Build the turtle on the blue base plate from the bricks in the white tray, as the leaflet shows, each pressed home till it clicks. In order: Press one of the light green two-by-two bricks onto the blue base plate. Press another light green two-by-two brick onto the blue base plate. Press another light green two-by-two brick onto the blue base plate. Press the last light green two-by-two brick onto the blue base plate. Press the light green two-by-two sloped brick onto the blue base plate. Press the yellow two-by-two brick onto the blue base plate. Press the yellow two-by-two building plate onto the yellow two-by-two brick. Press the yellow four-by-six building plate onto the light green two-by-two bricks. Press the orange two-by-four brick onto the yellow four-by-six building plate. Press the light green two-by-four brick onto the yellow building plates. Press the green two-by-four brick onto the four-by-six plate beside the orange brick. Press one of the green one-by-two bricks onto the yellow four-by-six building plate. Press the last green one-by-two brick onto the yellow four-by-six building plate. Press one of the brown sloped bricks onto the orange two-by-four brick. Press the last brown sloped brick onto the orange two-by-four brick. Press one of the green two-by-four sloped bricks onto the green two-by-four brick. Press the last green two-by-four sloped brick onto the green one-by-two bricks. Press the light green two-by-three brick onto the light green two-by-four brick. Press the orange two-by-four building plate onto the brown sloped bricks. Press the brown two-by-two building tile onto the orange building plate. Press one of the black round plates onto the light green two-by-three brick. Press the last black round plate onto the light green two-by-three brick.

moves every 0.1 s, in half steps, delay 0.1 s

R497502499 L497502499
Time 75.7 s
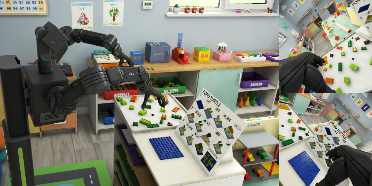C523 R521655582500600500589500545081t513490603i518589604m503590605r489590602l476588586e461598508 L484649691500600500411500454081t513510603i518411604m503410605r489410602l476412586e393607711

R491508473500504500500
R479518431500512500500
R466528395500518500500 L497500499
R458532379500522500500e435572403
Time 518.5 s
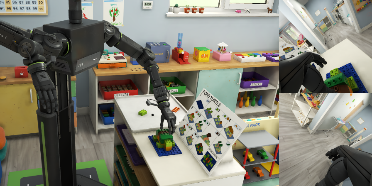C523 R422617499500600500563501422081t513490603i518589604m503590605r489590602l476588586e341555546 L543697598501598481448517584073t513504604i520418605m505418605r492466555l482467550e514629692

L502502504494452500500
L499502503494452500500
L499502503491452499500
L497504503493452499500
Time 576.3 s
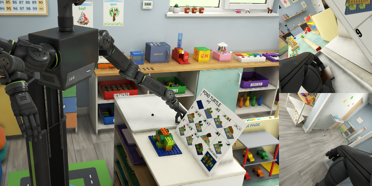C523 R421617454500600500563500422081t513490603i518589604m503590605r489590602l476588586e339555500 L575722660502597474400501498016t514481590i514442591m505463559r491466553l482467548e490640664

L500494500t502477489m500500497r500500498l500500498
L501486502t502478490i504521488r500500498
L501480502t501482492i503518491m500500498r500500498l500500498
L499476503t501488495i502513494m500500498r500499498
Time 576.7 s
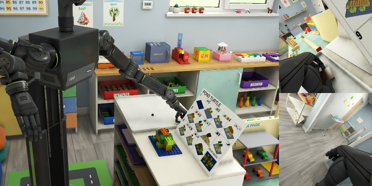C523 R421617454499600500563501422081t513490603i518589604m503590605r489590602l476588586e339555500 L576720660502597474400501498016t514481591i515442592m505463555r492467550l482467545e490640665

L498472501t500493497i501508497m500500498r500499498l500499498
L500468500t500494497m500500498r500499498
L499472498i501507498m500499498
Lt500492497i501508497m500499499r500499499l500499499
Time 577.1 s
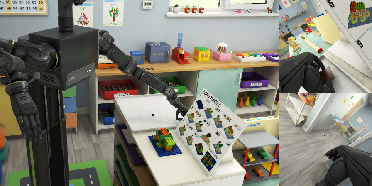C523 R421617454500600500563500422081t513490603i518589604m503590605r489590602l476588586e339555500 L576715660502597474400501498016t515481591i514442592m505463553r492466548l482466543e488636670

L498494501t500495498i501506498
Ll500499500
Lr500499500
L500502500500502500500
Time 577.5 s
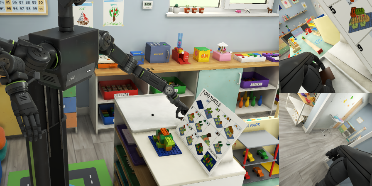C523 R421617454500600500563500422081t513490603i518589604m503590605r489590602l476588586e339555500 L575713660502597474400501498017t514481591i514442592m505462552r492465547l482465543e488634672

hold
hold
hold
L496482500
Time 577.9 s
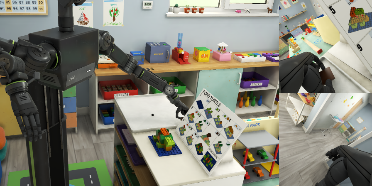C523 R421617454500600500563500422081t513490603i518589604m503590605r489590602l476588586e339555500 L575713660502597474400501498017t514481591i514442592m505462552r492464547l482465543e488635672

L489462500500498500500
L472442494e484424567
L451436485500498500500t500493497i501508497m500500501e477406576
L424440466498498501500t500492496i502509496e456414574
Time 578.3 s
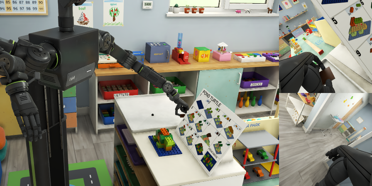C523 R421617454499600500563501422081t513490603i518589604m503590605r489590602l476588586e339555500 L574708660502597475400501497017t514481591i514442592m505462552r492464547l482465543e486629677

L404452448496498502500t500490496i502510496e427450560
L395464432496496502500t500489496i502512495e401500538
L395476426498492501500t501487495i502513494e390536516
L404482418500490500500i502514494e395558495
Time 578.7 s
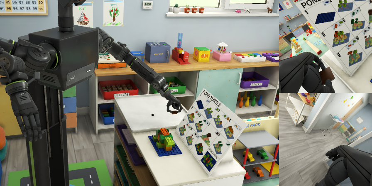C523 R421617454499600500563500422081t513490603i518589604m503590605r489590602l476588586e339555500 L557699651502597474400501496016t514481591i514442592m505462553r492464547l482465543e476621687

L418488408502488499500e409568477
L434492395500488500500
L451494384499486498500
L469496376499486498500
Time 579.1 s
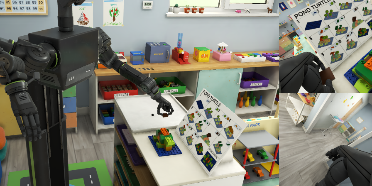C523 R421617454500600500563500422081t513490603i518589604m503590605r489590602l476588586e340554500 L545697638504597475401501490016t515481591i514442592m505462553r492464547l482465543e460632684

L483498373500484500500t500488495i502512494
L495502381498486501500
L504508393498486501500e518566417
L507518417498490501500
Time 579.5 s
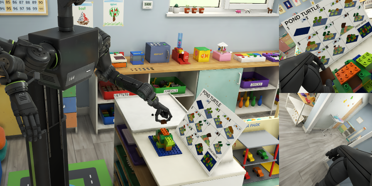C523 R421617454500600500563500422081t513490603i518589604m503590605r489590602l476588586e340554500 L541696615506597475402501480016t515481591i514442592m505462553r492464547l482465543e456647671

L506528441500492500500
L504524468
Lt500492496i502509497
Lt500495497i501505498
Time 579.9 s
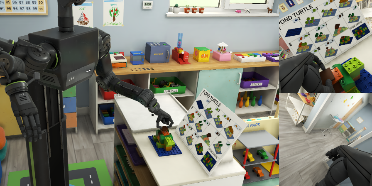C523 R421617453500600500563501422081t513490603i518589604m503590605r489590602l476588586e340554500 L542700605507597476403501475016t515481591i514442592m505462553r492464547l482465543e459654660

hold
hold
Li501507497
Lt500495498i501508497
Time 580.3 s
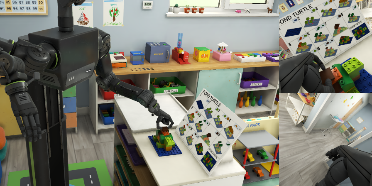C523 R421617454500600500563500422081t513490603i518589604m503590605r489590602l476588586e340554500 L542700605508597475403501476016t515480590i514441592m505462553r492464547l482465543e459655660

L501504502t499494498i501509497
hold
Lt500494498
L501502502
hold
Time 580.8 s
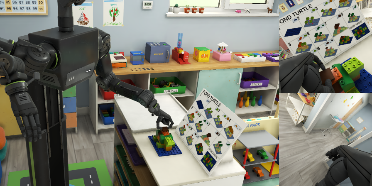C523 R421617454500600500563500422081t513490603i518589604m503590605r489590602l476588586e340554500 L542700605508597475403501476016t514481591i514441592m505462553r492464547l482465543e459655660

hold
L500504500500498500500t500494498i501507497
L499506498t500495498
L501508497
